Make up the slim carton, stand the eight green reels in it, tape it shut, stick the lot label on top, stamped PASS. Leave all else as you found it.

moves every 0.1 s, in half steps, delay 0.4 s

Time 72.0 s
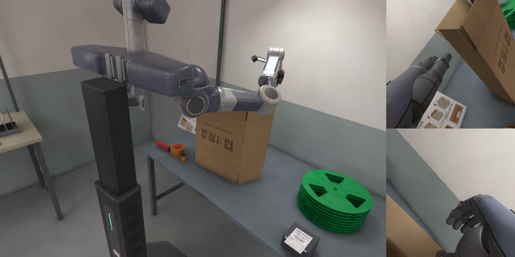C527 R610589564506599516542483589043t515518624i521576625m504576625r488576622l472578609e574575465 L464617619523597500403523500029t556396574i527357597m505346602r482355597l461379588e424620563

hold
hold
hold
hold
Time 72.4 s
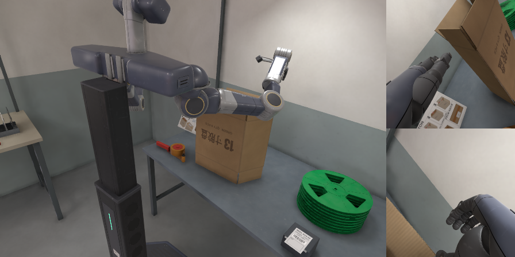C527 R612585561508597524533474591043t515518624i521576625m504576625r488576622l472578609e575577460 L464617619523597500403523500029t556396574i527357597m505346602r482355597l461379588e424620564

R496500497
R495502496
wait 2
R497498499
hold
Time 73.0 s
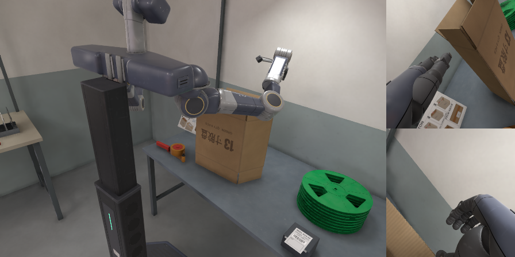C527 R612585561508596525532474591043t515518624i521576625m504576625r488576622l472578609e575578459 L464617620523597500403523500029t556396574i527357597m505346602r482355597l461379588e424620563

Lt503502501i500502502l500501500
Lt518519511i498509510m500507506r501502503
R498498496 Lt521547530i497519518m499519515r502511510l501500500
Lt500575544i495527521m499533520r503520516l505504504
Lt457590540i496527517m499531515r504530519l508509508
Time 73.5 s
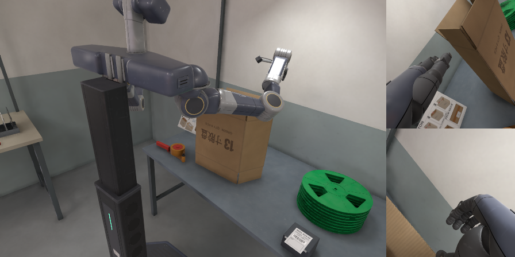C527 R612585561508596525533474591043t515518624i521576625m504576625r488576622l472578609e575578459 L464617620523597500403523500029t556396574i527357597m505346602r482355597l461379588e424620563

Lt445572523i498519510m500524509r503526514l509512510
Lt455543505i499511505m500516504r502518508l506508506
Lt479520497i500504502l503505503
Lt489508497m500505500
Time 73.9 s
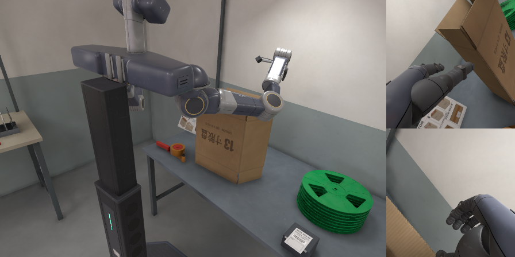C527 R612585561508596525533474591043t515518624i521576625m504576625r488576622l472578609e575578459 L464617620523597500403523500062t572452611i523379617m504372620r485370610l464385594e424620563

B503498499
B513492497
Lt499501500 B525483494
B533477492
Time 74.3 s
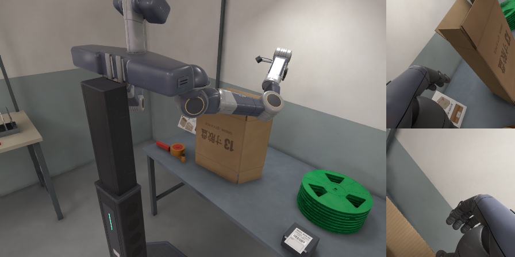C527 R612585561508596525533474591043t515518624i521576625m504576625r488576622l472578609e575578459 L464617620523597500403523500096t519510624i521394624m504393626r487392621l471397603e424620563

B536475491
B534477491
B525483494
B511493497
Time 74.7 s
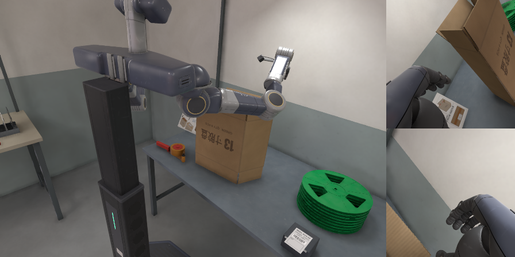C527 R619584561510596525533473590043t515518624i521576625m504576625r488576622l472578609e585578461 L472617622524597500403524501096t515513623i521396625m504394625r487393621l473399604e436620567

hold
hold
hold
hold
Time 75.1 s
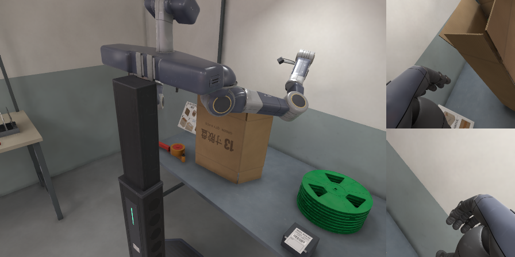C527 R642587563508597524536474590043t515518624i521576625m504576625r488576622l472578609e598578461 L496618626521598499402522503096t515513623i521396625m504394625r487393621l473399604e451620571

hold
hold
hold
hold
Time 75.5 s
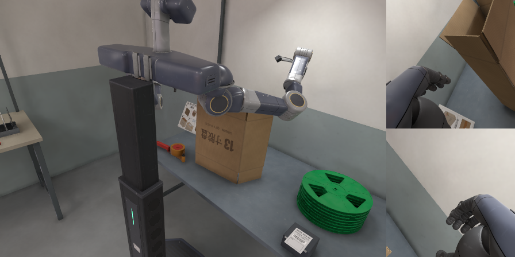C527 R636584561510596525535473590043t515518624i521576625m504576625r488576622l472578609e597578462 L490617625523597499403523503096t515513623i521396625m504394625r487393621l473399604e450620571

hold
hold
L501498502
L506496503503500501500e494496506
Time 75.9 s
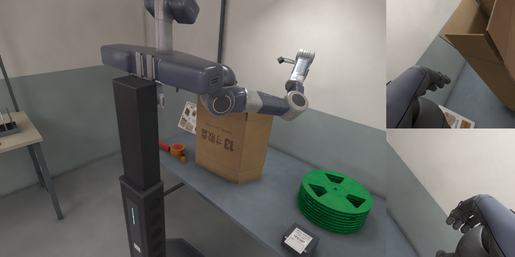C527 R639586562509597524536474590043t515518624i521576625m504576625r488576622l472578609e597578462 L493617626522597499403522503096t515513623i521396625m504394625r487393621l473399604e450620571

L506490503504502500500e482494508
L503484505506502499500e471490509
L502482504506500499500e462488510
L501486502506500499500e453488510
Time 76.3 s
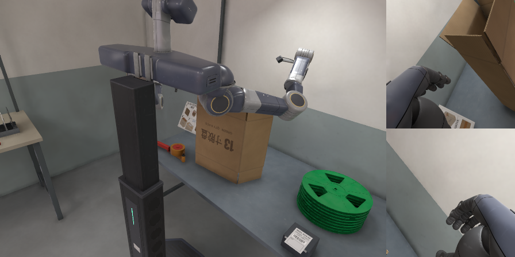C527 R638585562509596525536474590043t515518624i521576625m504576625r488576622l472578609e597578462 L492617626523597499403523503096t515513623i521396625m504394625r487393621l473399604e450619571

L503490501e448486510
L502498499e446482509
L501504497497500499500e446482505
L499510494496500500500e449482503
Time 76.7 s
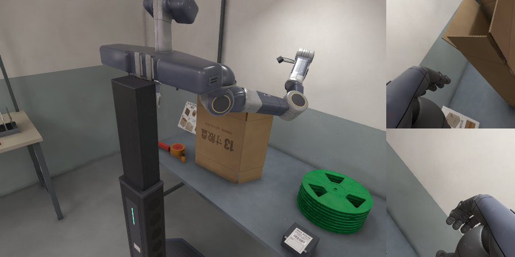C527 R638585562509596525536474590043t515518624i521576625m504576625r488576622l472578609e597578462 L494614627523597503403523505096t515513623i521396625m504394625r487393621l473399604e441617573

L495514491496500500500e454484500
L494512489496498500500e462488498
L494510489496498500500e472490499
L496506493496500500500e485492501
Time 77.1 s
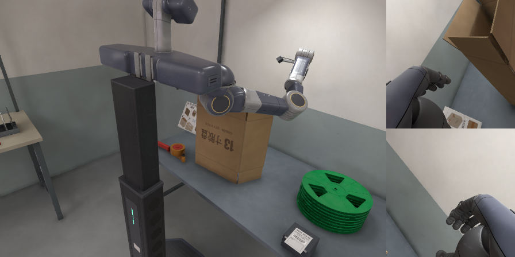C527 R638585562509596525536474590043t515518624i521576625m504576625r488576622l472578609e597578462 L494614628523597503403523505096t515513623i521396625m504394625r487393621l473399604e429614575

L498502496497500499500
hold
hold
hold
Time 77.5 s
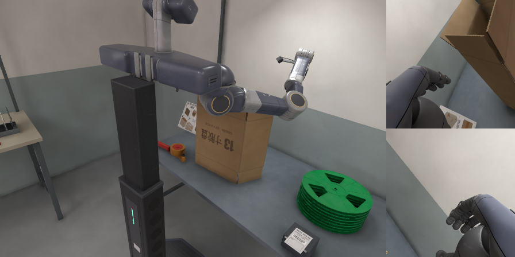C527 R638585562509596525536474590043t515518624i521576625m504576625r488576622l472578609e597578462 L493617626522598500403522504096t515513623i521396625m504394625r487393621l473399604e422612574

R488502500498504505500t500496500i500503500m500504500r500504500l500504500 L503494489498494501500t500497501i500503501m500504500r500504500l500504502
R475506505498508513500i500504500l500505500 L513486477496488500500t500488501i500512500m500512500r500512500l500511505
R456512511496512525500 L527478462488480500500i500512500m500513500r500512500l500511505
R440518515494516535500 L539470447481470499500t500488500i500510499m500513500r500512500l500512502
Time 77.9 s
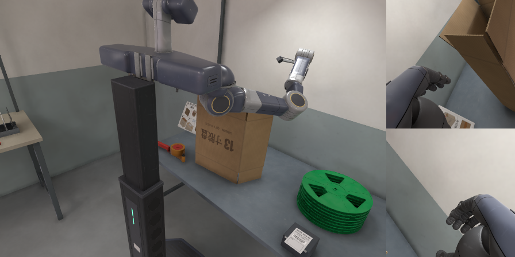C527 R638585562509596525536474590043t515518624i521576625m504576625r488576622l472578609e597578462 L493617626522597499403522503096t515513623i521396625m504394625r487393621l473399604e422612574

R428522519493520541500 L547464435479464500500t500489500i500511500m500512500r500512500l500505501
R425524521492522543500 L549460432478460501500t500487500i500512500m500512500r500512500l500504500
R426522520491522542500e491500530 L551458431475458500500t500494500i500506500m500505500r500506500l500502500e515498506
R434520516491520537500e493500524 L550460429474460498500t500495500i500504500m500505500r500505500l500503500e518492513
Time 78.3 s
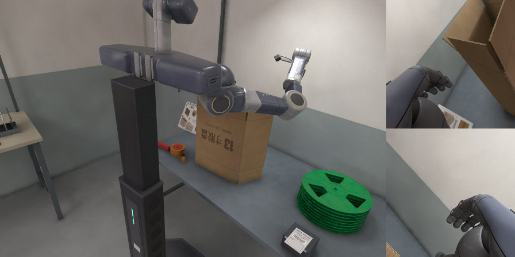C527 R631588564497598522545482587050t515514624i521580625m504579625r488580622l472582609e597578465 L498614620522597495403522490079t515501624i521408625m504406625r487404621l473410609e423615572

R449514512495514528500 L550460429474460498500t500499500i500501500m500501500r500503500
R469510506496510518500 L550460429475460500500t500494500i500504500m500502500r500503500
R487504501 L547462433477462499500t500498500i500501500m500501500
R496500497499500503500 L542466440479464500500t500495500i500503500m500502500
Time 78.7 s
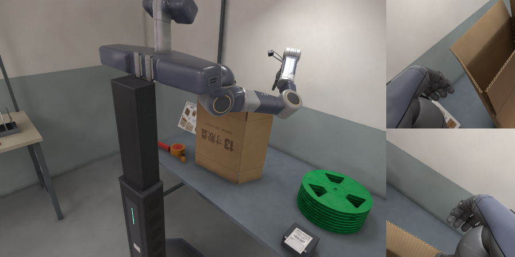C527 R616592568473594519560501580051t515514624i521580625m504580625r488580622l472583609e595579469 L507607607525596487409518462057t515490624i521419625m504417625r487416621l473416609e425616572

L530474456484474500500t500501500i500499500m500501500
L519484472490484499500t500501500
L507492487t500501500
L500498496
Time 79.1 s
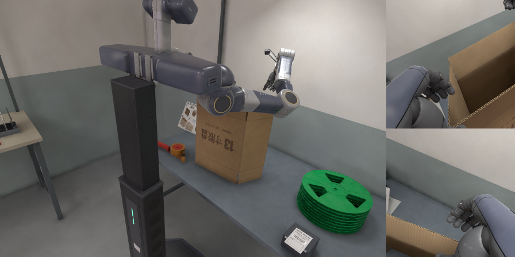C527 R608595571461590518565513575051t515514624i521580625m504580625r488580622l472583609e594580472 L519597590531592477427508432051t515486624i521421625m504419625r487419621l473418609e435611578

hold
hold
hold
hold
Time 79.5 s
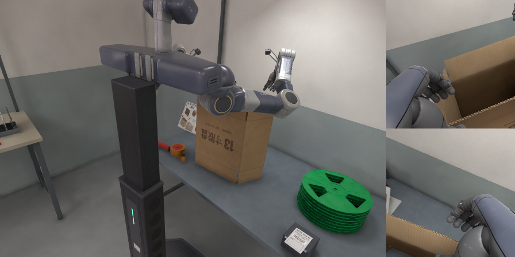C527 R608595570460590518565513575051t515514624i521580625m504580625r488580622l472583609e594580472 L523594585534591475435504424051t515486624i521420625m504420625r487419621l473418609e438609580

hold
R501498497
hold
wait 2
R498510496 L499508498
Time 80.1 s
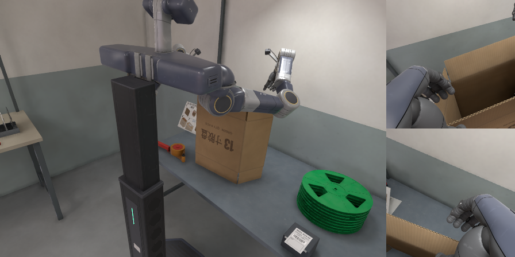C527 R608594570461590518565513575051t515514624i521580625m504580625r488580622l472583609e594580472 L523594585534591475434504425051t515486624i521420625m504420625r487419621l473418609e438609579

R498522496 L498522496
R498540496502502499500 L498540496e485528476
R500556496 L499556498502500499500e481540465
R500560496502500499500 L498560496e484546459
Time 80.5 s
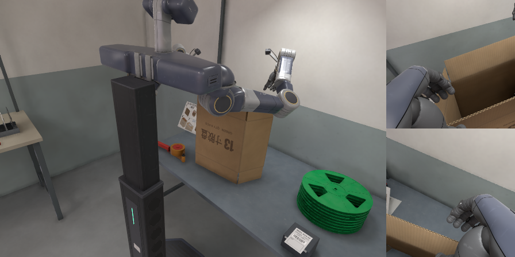C527 R608595570461590518565513575051t515514624i521580625m504580625r488580622l472583609e594580472 L523595585534591475434504425051t515486624i521420625m504420625r487419621l473418609e438610579

R498556496 L500558496e487542459
R498552496 L499552498
R498548496t500505500i500496500m500496500r500496500l500497500 L497546499t500496500i500504500m500504500r500504500l499503500
R499538498t500506500i500495500m500495500r500495500l500496500 L497538499t500495500i500505500m500505500r500505500l499504500
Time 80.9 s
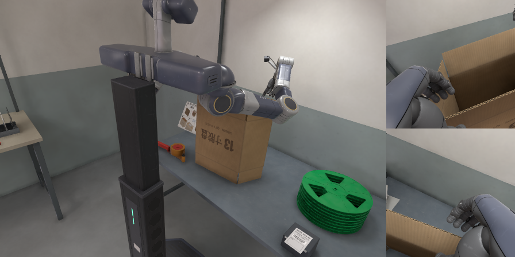C527 R609606570461590519565512575051t515514624i521580625m504580625r488580622l472583609e594588469 L523606585534591475434504425051t515486624i521420625m504420625r487419621l473418609e435618572

R499528498m500495500r500495500l500496500 L497530499t500495500i500505500m500505500r500505500l499504500
R497516499t500504500i500496500m500495500r500495500l500496500 L497518499t500496500i500505500m500505500r500505500l500504500
R497506499t500499500i500496500m500495500r500494500l500496500 L499508498t500496500i500505500m500505500r500505500l500504500
R499502498i500496500m500495500r500494500l500496500 Lt500496500i500505500m500505500r500505500l500504500
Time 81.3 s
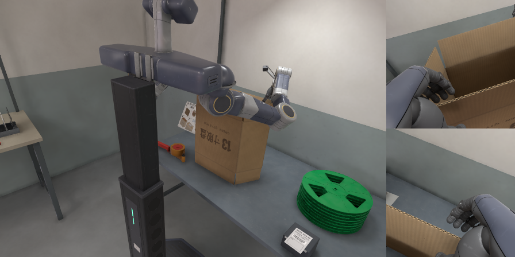C527 R609617570461590519565512575044t515518624i521577625m504576625r488577622l472580609e592594468 L524617585534591475434504425045t515483624i521423625m504423625r487422622l473420609e432625564

Ri500496500m500495500r500494500l500496500 Lt500496500i500505500m500505500r500505500l500504500
Ri500496500m500495500r500494500l500496500 Lt500496500i500505500m500505500r500505500l500504500
Ri500496500m500495500r500494500l500495500 Lt500496500i500505500m500505500r500505500l500505500
Ri500496500m500495500r500494500l500495500 Lt500496500i500505500m500505500r500505500l500505500
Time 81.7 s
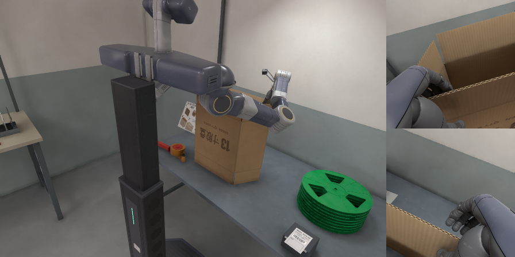C527 R609619570461590520565512575038t515519624i521572625m504570625r488570622l473575609e591595468 L524619585534591475435504425034t515479624i521429625m504429625r487428622l473425609e432627562

Ri500496500m500495500r500494500l500495500 Lt500496500i500505500m500505500r500505500l500505500
Ri500496500m500495500r500494500l500495500 Lt500495500i500505500m500505500r500505500l500505500
Ri500496500m500494500r500494500l500495500 Lt500495500i500505500m500505500r500505500l500505500
Ri500496500m500494500r500494500l500494500 Lt500495500i500505500m500505500r500505500l500505500
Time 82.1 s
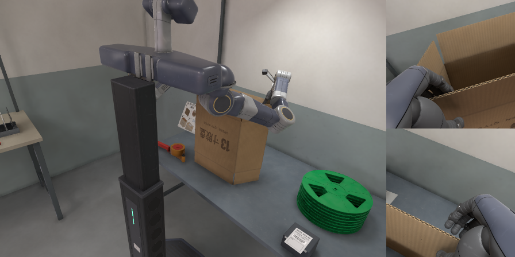C527 R609620570461590519565512575034t515518624i521568625m504565626r488564622l473570609e591595468 L524619585534591475435504425025t515475624i521435625m504435625r487434622l473430609e432627562

Ri500496500m500494500r500494500l500494500 Lt499495500i500505500m500505500r500505500l499505500
Ri500496500m500494499l500494500 Lt499495500i500505500m500505500r500505500l499505500
Ri501496500m500495499l500494500 Lt500495500i500506500m500501500r500501500l500505500
Ri501496500l500494500 Lt500495500i500505500l500506500
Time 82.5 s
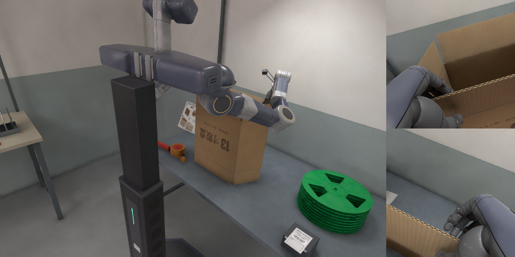C527 R609619570461590519565512575028t515517624i521562625m504557626r488555622l472563609e591595468 L524619585534591475434504425012t516468624i521442625m504442625r487441622l473437609e432627562

Ri500496500l500495500 L496500497t500495500i500501500l500506500
Ri500496500 Lm500499500r500499500l500501500
Ri500495500 Lt501488496i499508497m500504499r500502499l501502499
Ri500495500 Lt503478490i499515494m500507497r501503499l501503499
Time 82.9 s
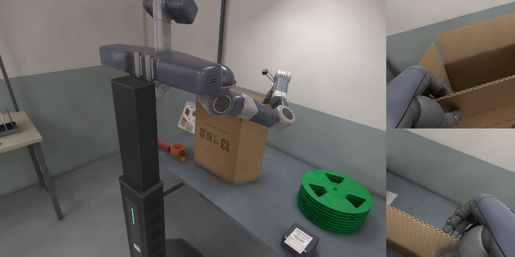C527 R609620570461590519565512575022t515517624i521557625m504551625r488551622l472556610e591595468 L524619585534591476435504425002t515463625i521447626m504444626r487443622l473443610e432627562

Rt500513499i499497499m500499500 Lt504470485i498520492m501509496r501504498
Rt501525495i499493496m500496498 Li498519491
Rt503534491i499489494m500493497r500496500l500496500 Li497519491
Rt503529489i499489494m500493496 Lr500501500l500503499
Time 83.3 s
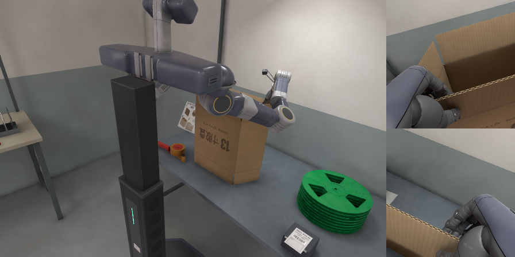C527 R609619570461590520565512575019t515518624i521553625m504551625r488551622l472553609e591595468 L524619585534591475434504425000t515461625i521447626m504445625r487444621l473444610e432627562

Rt502523491i499486494m500492497 Lt503474488i498518492
Ri499484494m501491497 Lt503471486i498520491
Rt502522491i500483493m502490496
Rt502525490i499482492 Lr500502499
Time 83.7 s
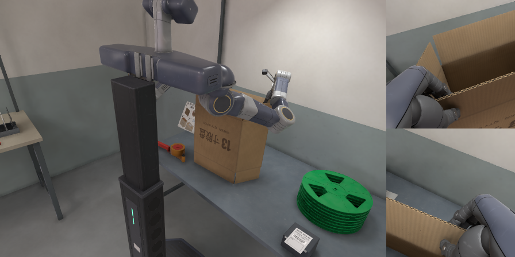C527 R609620570461590519565512575000t516535622i520549623m504548624r488548622l472550610e591595468 L524619585534591476434504425000t516460624i521448626m505446625r488445621l473446609e432627562

hold
R493498499502500499500 L498498496502500499500
R485496501504500495500 L498496492
R474492507509500491500e500506491 L502494483501502497500t503473487i497518492m500506497r500501500l501502499
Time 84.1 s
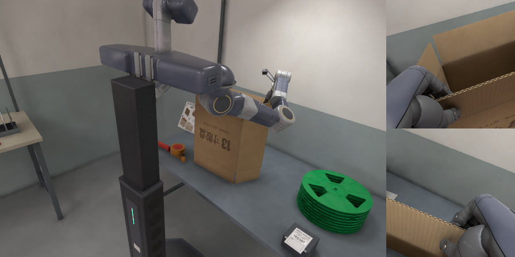C527 R609619570461590520565512575000t516534623i521547624m503546624r488547622l472549609e591595468 L524619585534591476434504425000t516460624i522448626m505447625r488445621l473446609e432627562

R462490514512502489500 L508492473503502496500t502477490i497516493m500504498r500500501
R455488522511502491500 L514490467t503474488i497517492m500505498
R452492529507502496500 L519494469502502499500t504471486i499519491m500506497r500502500l501501500
R451496531504502498500 L526496472t504470485r500504499
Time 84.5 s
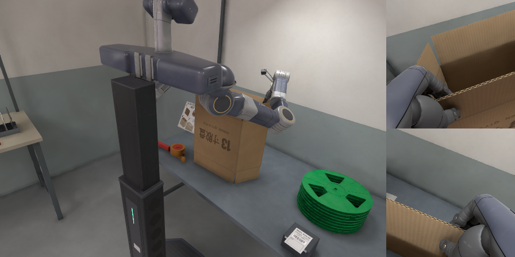C527 R607619571464591523566507575000t516534623i521547625m503546625r488547622l472549609e591596466 L524619584535591476434505425000t516460624i522448626m505447625r488446621l473446609e432627561

R449498532 L529498477500502500500
R445498528500502500500e493494529 L531498481502502499500l501502499
R442498523e494494526 L533498486502502499500r501504499
R442496516500502500500e492498523 L534496488
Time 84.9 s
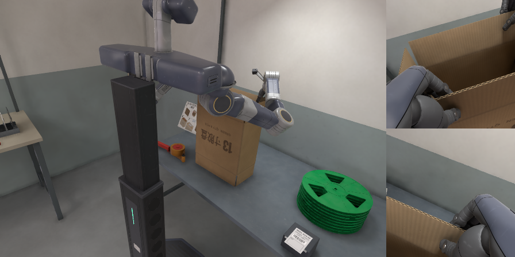C527 R598618577469591528568500574000t516534623i521548625m503546625r488547622l472549609e590598469 L528618577535591477433507426000t515461624i521448626m505447625r488446622l473446610e435628561

R445496512t501525490i497482491m502490495e491500521 L535496492501502497500
R454498507 L528496496
R468500504 L518498499
R487498501 L504498500
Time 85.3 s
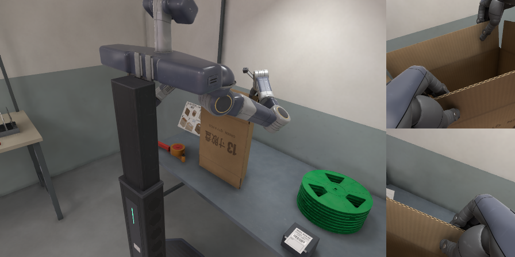C527 R587618583470591529569500572000t516535623i521548625m503546625r488547622l472549609e588597474 L535618574535591476432507427000t514461624i519448626m504447625r488447622l473446609e440626564

R504498495 L489496501
R522496490 L473496506500500500500e481500499
R538496486 L458496511e471504493
R545498482 L453498514i500519491m500505498r500504498l500501500e469508485
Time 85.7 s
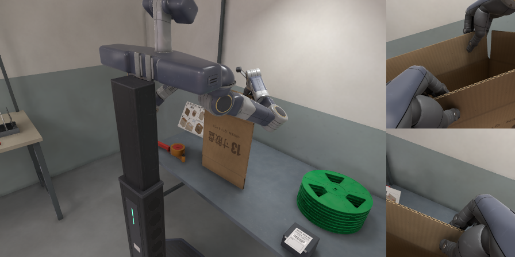C527 R581618585470591529569500572000t516534623i522547625m505546625r488547622l472549609e587598476 L539618574535590476431508428000t515461624i519448626m504447624r488448622l473447609e442625565

R541502480 L455500518e471508484
R533504477t500514495i498491496m500496497 L462504519t502484494i500510496m500503499r500502499l500501500
R523504480502502499500t500501500i500501500m500500501 L472504515t500501500i499500500m500500499r501500500l501500500
R514502488t500499500m500502500r500502500l500502500 L482502510t500502500i499499500m500499500r500498500l500499500
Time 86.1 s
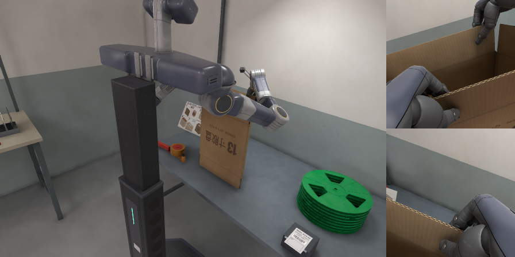C527 R589618582470591529569500572000t516534624i522547625m505546625r488547622l472549609e589597473 L531618576535590476431507428000t515460624i520448626m504447625r488447622l473446609e436627563

R505502493500500500500t500497500i501502501m500503500r500503500l500503500 L491502505t500502500i499497500m500497500r500497500l500498500
R503500496t500496500i500502501m501504500r500505500l499505500 Lt500502500i500494501m500496500r500496500l500496500
R501500497t499492500i500511500m501511500r500514501l500512500 Lt501507500i500489500m500492500r500492500l500493500
Rt499486500i499521499m500524502r500524502l500522500 Lt501516499i501485499m500485500r500484500l499487500
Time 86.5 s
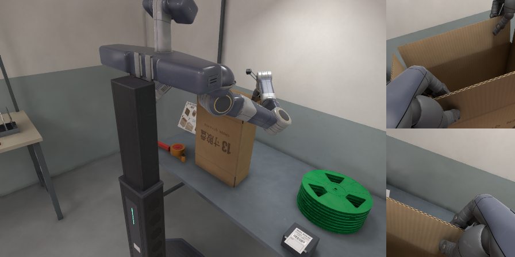C527 R594619579470591530569499572001t517533624i522549625m506547626r488547622l473549609e589599469 L525619580535590476431508428001t514463625i519447626m504447625r488447622l473446609e432628560

Rt499484500i499522500m499525501r500524500l500520500 Lt501520499i501484499r500487500l499485501
R498494496t499490500i499516500m498515499r500514499l500512500 L498496496t500512500i501487500m500487501r500491500l501488500
R498488496t499498500i500508500m498506498l500508499 L496488497i501493500r500492500l500490499
R499474498t500503501r500501499 L496474497
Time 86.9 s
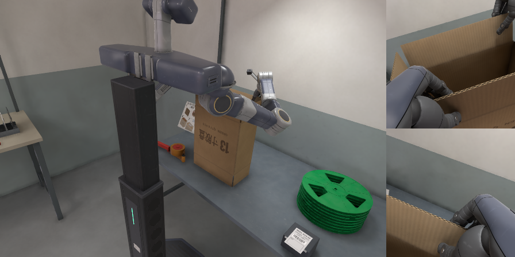C527 R595619579470591529569500572013t516527624i522555626m507555626r488557623l472558610e589599469 L525619580535590476431507428012t515468625i519440626m504441625r488440622l473440609e432628560

R499456498 L499456498m500498500
R499440498e511462512 L501440497l500498500
R497426499e512454514 L499428498
R496420497e511452517 L498420496
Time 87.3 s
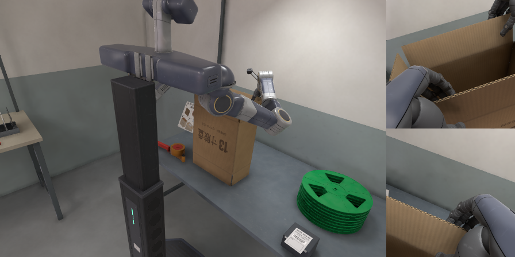C527 R595616578470591529569500572044t515516624i521576625m504575625r488576622l472577609e590598470 L525617580535590476431507428042t515483624i521425626m504425626r488425622l473423609e432627562

R496414497e510448518 L498414496
R498424496e505456518 L499424498
R498446496 L499446498
R498470496 L498470496
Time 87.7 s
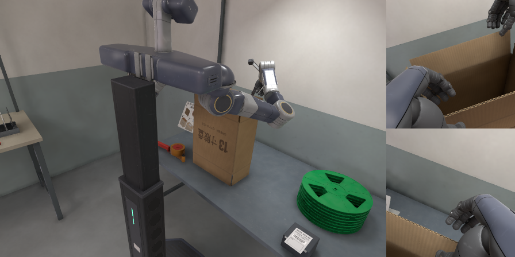C527 R595604579470591529569500572043t515518625i521576625m504575625r488576622l472578609e592591471 L525604580535590476431508428043t515483624i521425625m504424625r487424622l472421609e435620570

R499488498
R499496498 L501498497
hold
hold
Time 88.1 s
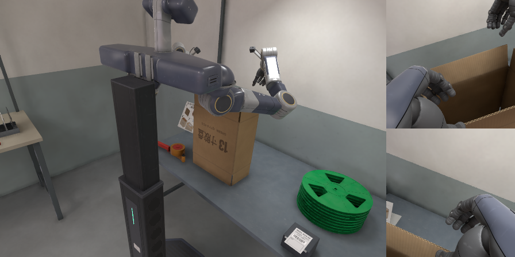C527 R595590578470591529569500572043t515518625i521576625m504575625r488576622l472578609e593582474 L525590580535591476431507428043t515483624i521425625m504424625r487424622l473421609e440608581

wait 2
Rt515507500i500511500m500505501r500501500
Rt541527492i502531496m500521503r499512501l499504500
Rt552548477i504555482m500554494r498534498l496514498
Rt536563461i505550477m500560485r496553487l491529490
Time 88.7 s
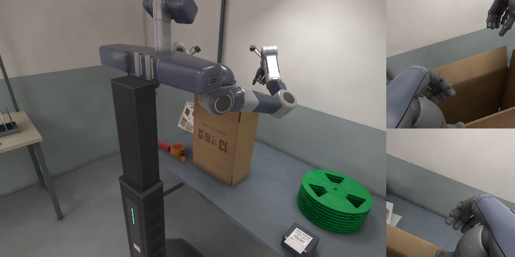C527 R595589578470591529569500572043t515518625i521576625m504575625r488576622l472578609e593581475 L525590580535590476431507428043t515483624i521425625m504424625r487424622l473421609e440607581

Rt501564454i504535476m500547480r496553477l490534482
Rt487541469l492529480
Rt489517487m500510491r499514488l496515487
Rt491504500i500502497m500508493r499505494l499507493
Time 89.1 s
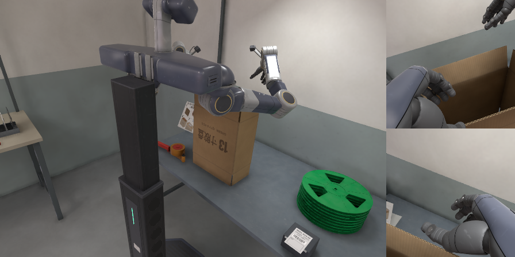C527 R595589578470591529569500572049t570562605i525628612m504625622r485610620l468593606e593581475 L525590580535590476431507428043t515483624i521425625m504424625r487424622l473421609e440607581

Rt495502501l500503497 Li500499500
Ri500501499m500504496l500502498 Lt516494500i501489500m500495501r500499500
Lt541472493i503466495m500483503r499488501l499497500
Rt500501499l499501498 Lt552451477i504448484m500448495r498465498l495485497
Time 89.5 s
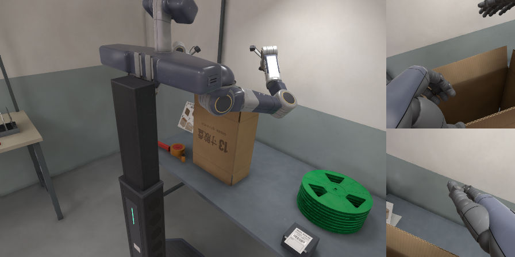C527 R595589578470591529569500572029t560602575i527643598m504649606r483643599l460621587e593581475 L525590580535590476431507428043t515483624i521425625m504424625r487424622l473421609e440607581

Rt501500499l499501498 Lt536436461i505450476m500433479r496447487l490468487
Rl500501499 Lt501436454i503465477m500444473r496448476l490466482
Rl500501498 Lt487459470i502484486r497467479l493476484
Lt490482486i501493493
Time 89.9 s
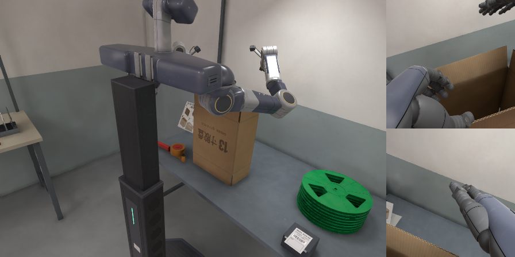C527 R595589578470591529569500572030t556604575i527644597m504653602r482645597l461622586e593581475 L525590580535590476431507428047t555459619i523392621m504403629r487409623l471417609e440607581

Rt499500500 Lt492495497r500495495l499493493
Lt496498500l499495495 B501501500
Lt496498500r500499498 B506508506
B514519514
